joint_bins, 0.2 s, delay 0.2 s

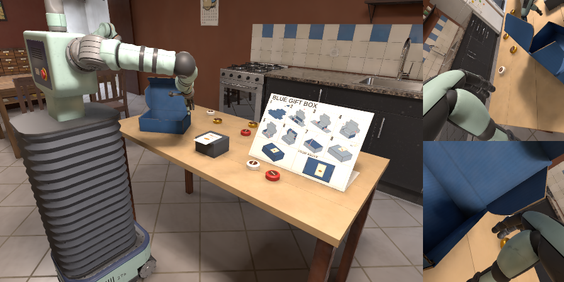R joints 69 58 -85 98 61 -39 46, 530 -169 124, 9 -6 -99, 79 62 4, 75, tips 12 -5 105, 18 83 105, 4 83 105. L joints 36 64 -2 112 114 -103 21, 460 300 347, 10 4 -99, -68 73 -4, 75, tips 13 4 105, 18 -83 105, 3 -83 105. Torso joints 327. Base. Camera -352 -1184 545, 66 63 -41, 70 -72 1

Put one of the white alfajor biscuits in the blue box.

128 128 128 128 128 128 128 238 128 128 128 128 128 128 128 128 128 128 128 128 128 128 128 128 237 128 128 128 128 128 128 128 128 128 128 128 126 128
